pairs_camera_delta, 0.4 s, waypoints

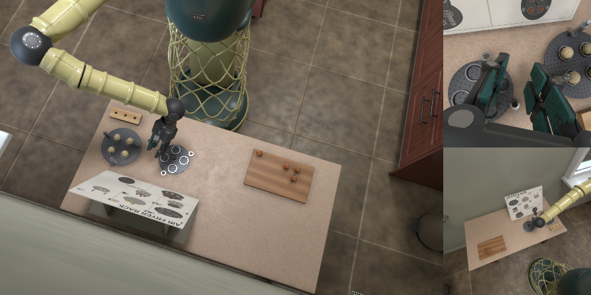R -267 6 1393, -39 63 67, -72 -67 20, 34. Camera 1442, 3 -32 -95

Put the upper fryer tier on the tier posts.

position x=+52 y=+28 z=+26 rotation rx=+2.6 ry=+4.8 rz=+5.3
